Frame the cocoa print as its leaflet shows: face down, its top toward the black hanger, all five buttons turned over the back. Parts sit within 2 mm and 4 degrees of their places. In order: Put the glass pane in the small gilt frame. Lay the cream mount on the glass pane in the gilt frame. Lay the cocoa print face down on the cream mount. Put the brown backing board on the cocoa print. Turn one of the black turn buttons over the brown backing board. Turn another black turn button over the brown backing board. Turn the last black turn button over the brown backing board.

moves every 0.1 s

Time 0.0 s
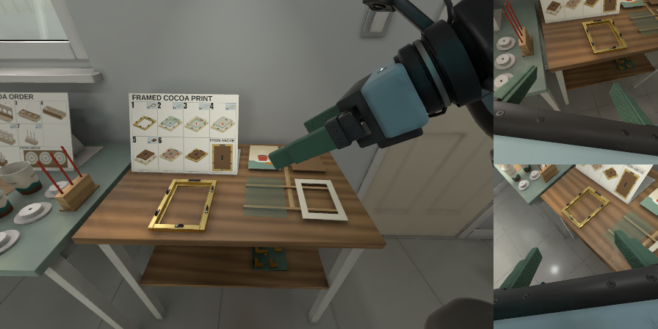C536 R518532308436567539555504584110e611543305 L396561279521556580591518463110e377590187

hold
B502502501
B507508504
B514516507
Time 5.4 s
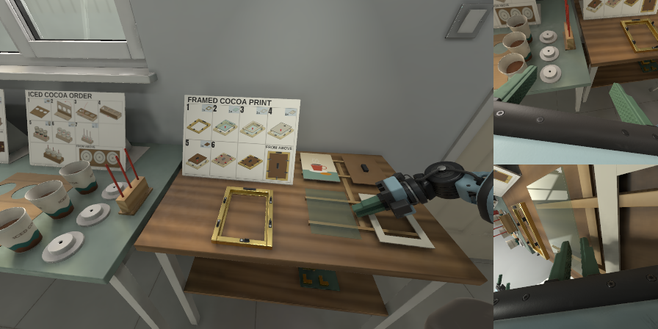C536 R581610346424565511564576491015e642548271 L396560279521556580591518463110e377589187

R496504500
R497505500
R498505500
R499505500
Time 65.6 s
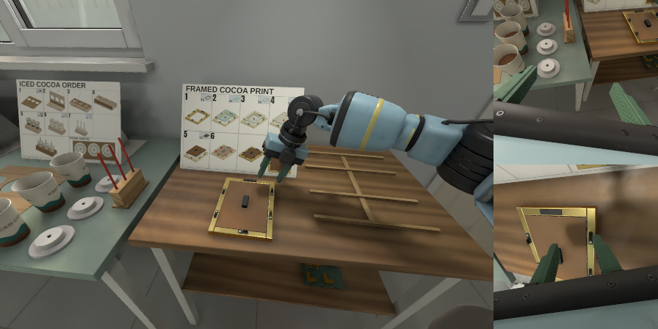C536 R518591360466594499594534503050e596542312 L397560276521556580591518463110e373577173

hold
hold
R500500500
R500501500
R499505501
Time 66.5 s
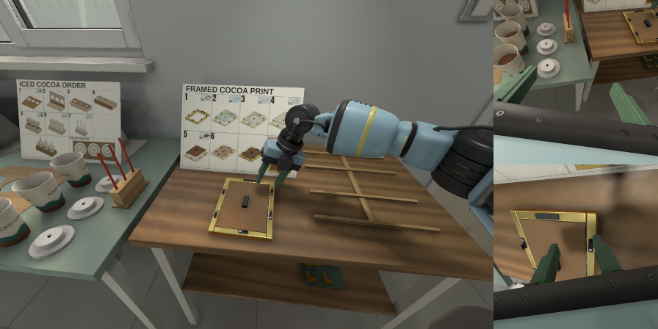C536 R516597361465594499594535503050e595545313 L397560276521556580591518463110e373577173

R486503500
R485500497
R488500494
R493500493
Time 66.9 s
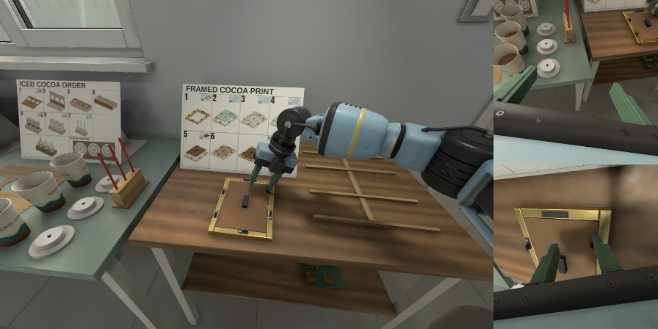C536 R511598360465594499594535503050e591545314 L397560276521556580591518463110e373577173

R496499493
R498491496
R500485495
R504488478e513490496
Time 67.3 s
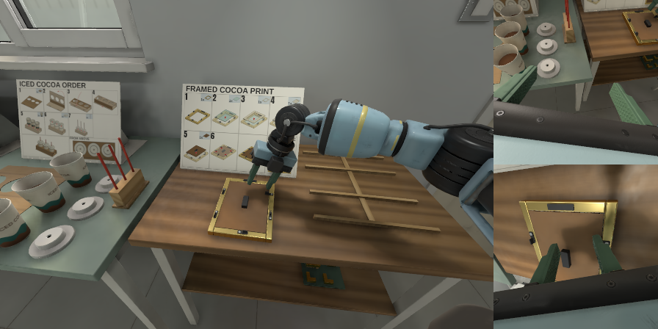C536 R510594357465594499594535503050e592544314 L397560276521556580591518463110e373577173

R507498460
R509502455
R508502460499500500500
R504507477
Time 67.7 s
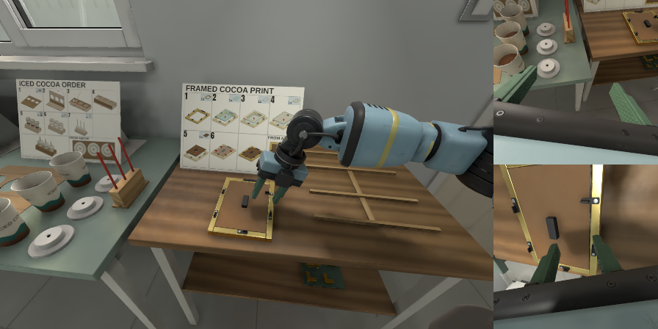C536 R513594340466594500594534503050e602542309 L397559276521556580591518463110e373576173

R499512492
R492510500
R486505501
R485501498
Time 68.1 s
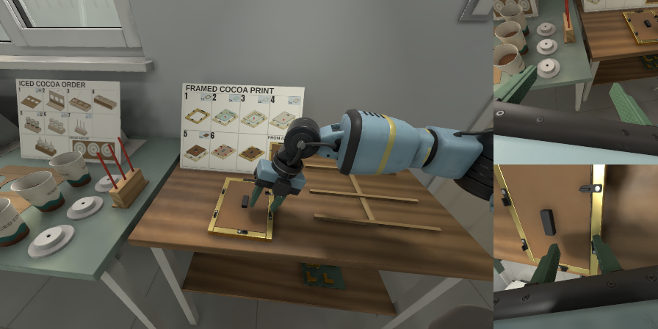C536 R511597338466594499594534503050e601543310 L397560276521556580591518463110e373576173

R488500494
R492500492
R496498492
R498491496
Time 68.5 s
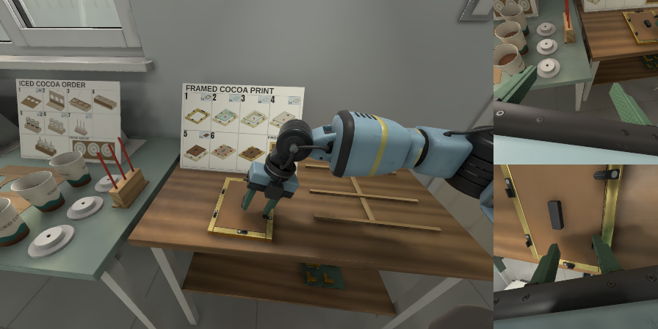C536 R507597335466594499594534503050e598543311 L397560276521556580591518463110e373576173

R498484497
R491489487e496490501
R484497475
R480501470
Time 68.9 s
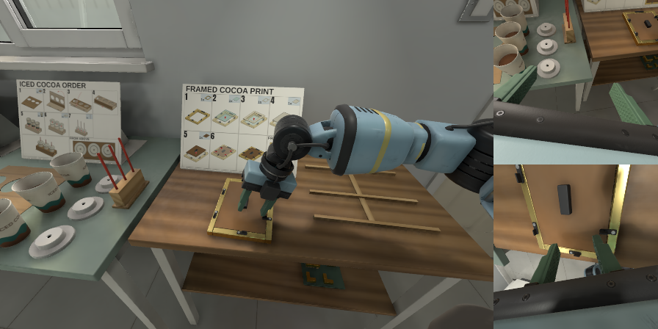C536 R503593330466594499594534503050e596541312 L397560276521556580591518463110e373577173

R480502469
R481502472
R483502476
R490507486
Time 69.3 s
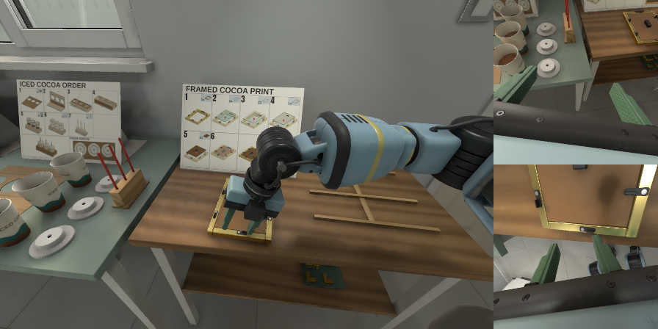C536 R495594318466594499594534503050e590540314 L397560276521556580591518463110e373577173

R497512497
R501509508
R501503514
R498501514
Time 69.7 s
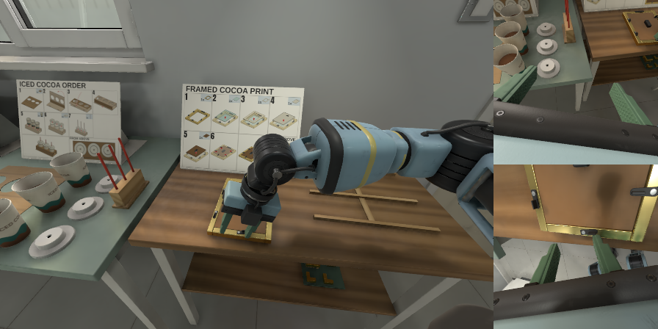C536 R494598320466594499594534503050e590542314 L397560276521556580591518463110e373577173

R495501512
R493500508
R493498505
R495491502
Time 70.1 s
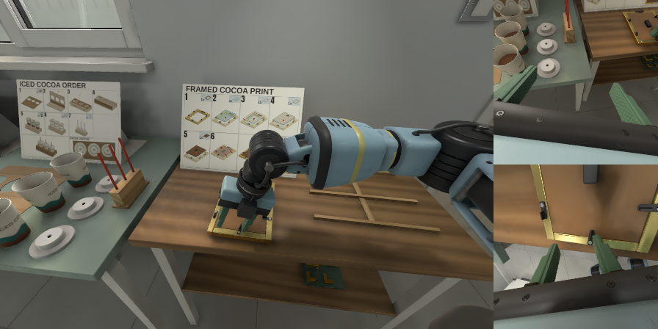C536 R492598323466594499594534503050e587543315 L397560276521556580591518463110e373577173

R495485502e495490501
R484489506e486491503
R471497511
R464501514
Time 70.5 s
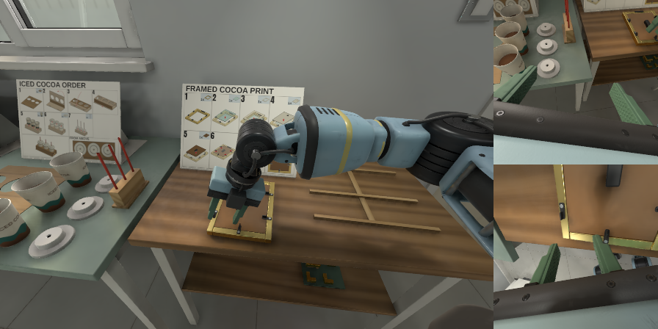C536 R485593326466594499594534503050e580540316 L397560276521556580591518463110e373576173

R464503514
R467502513
R472501511
R483500506
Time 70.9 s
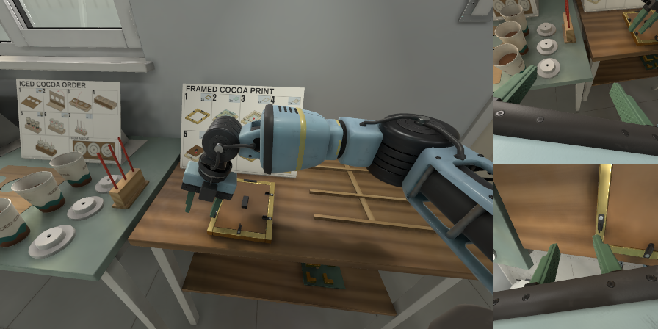C536 R471594331466594498594534503050e565541317 L397560276521556580591518463110e373577173

R494500502
hold
hold
R501507499
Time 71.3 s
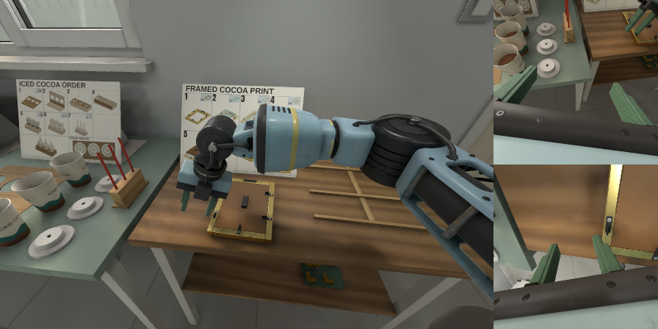C536 R469594332466594498594534503050e563541317 L397560276521556580591518463110e373577173

R503513498501500500500
R509511498
R514504499
R515500503
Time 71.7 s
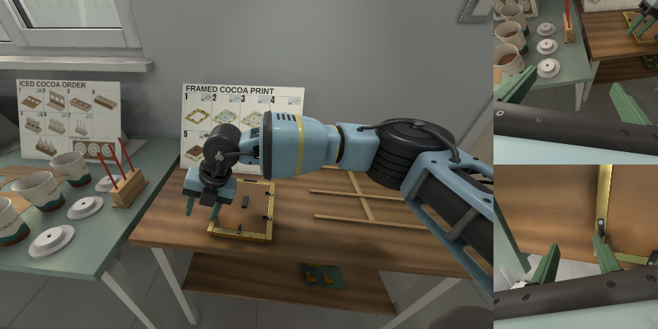C536 R473598331466594499594534503050e567543318 L397560276521556580591518463110e373577173

R512500506
R508500508
R504499507
R502492505
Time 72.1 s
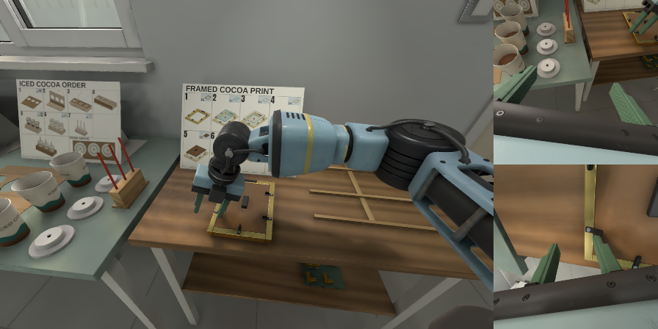C536 R476597334466594499594534503050e570543317 L397560276521556580591518463110e373577173

R500485505
R497488522
R493497539
R492503545
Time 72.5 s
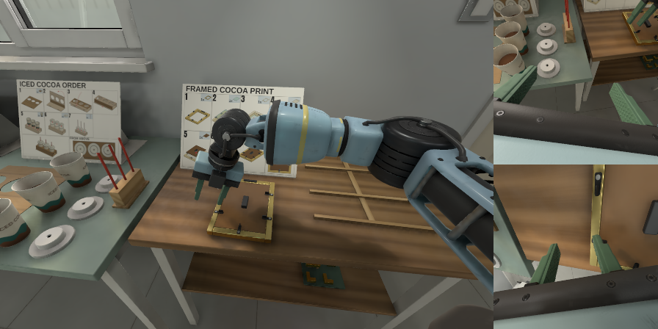C536 R475593343466594499594534503050e566542318 L397560276521556580591518463110e373577173

R493504540
R496507524
R501512507
R508510500e510500500
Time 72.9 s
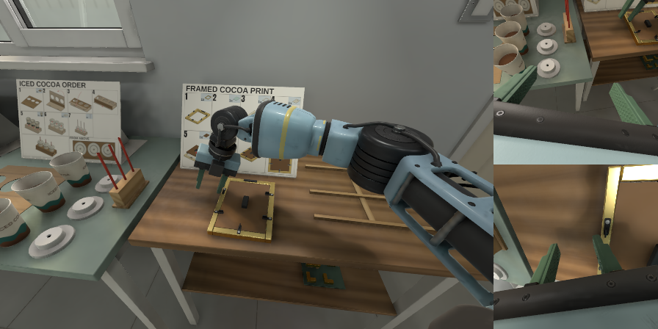C536 R473597354466594499594534503050e559545317 L397560276521556580591518463110e373577173

R514504500
R514500503
R512501505
R508500507
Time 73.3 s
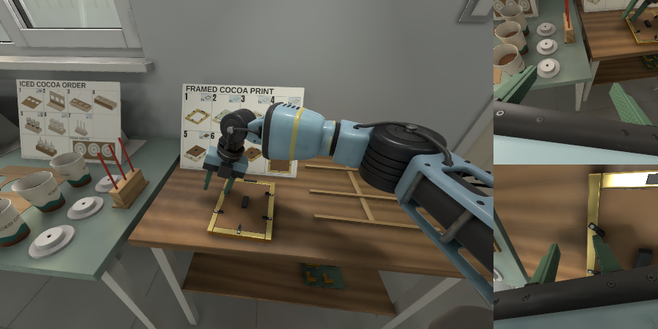C536 R479598355465594499594535503050e564545318 L397560276521556580591518463110e373577173

R505500507
R502500505
hold
hold
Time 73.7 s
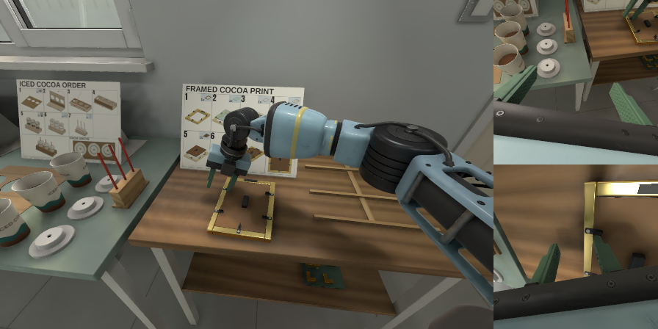C536 R480598357466594499594534503050e564545318 L397560276521556580591518463110e373577173

hold
R500491500
R501482499500500500540
R506479498500500500540
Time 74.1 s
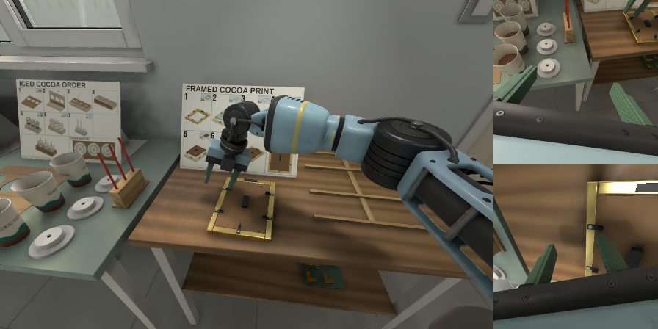C536 R480594357466594499594534503060e565543317 L397560276521556580591518463110e373577173

R513482496500500500540
R521477495500500500536
R527472493
R531470493
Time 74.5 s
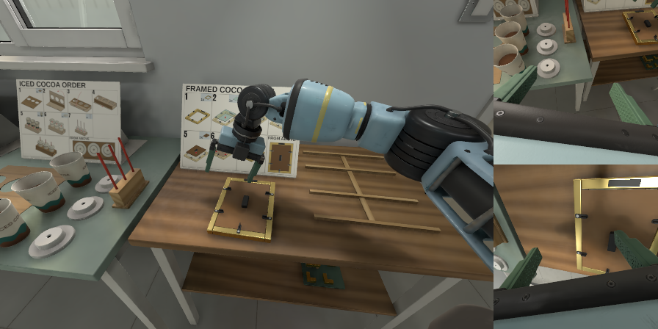C536 R490582354466594500594534503110e574538317 L397560276521556580591518463110e373577173

R532472492
R533473492
R532475492
R527481493
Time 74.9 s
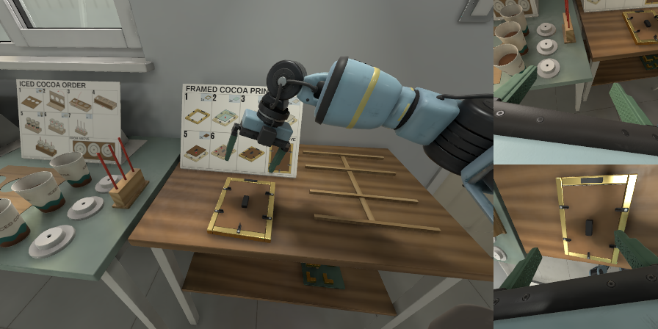C536 R504571351466594500594534503110e588534314 L397560276521556580591518463110e373577173

R520487495
R511493498
hold
hold
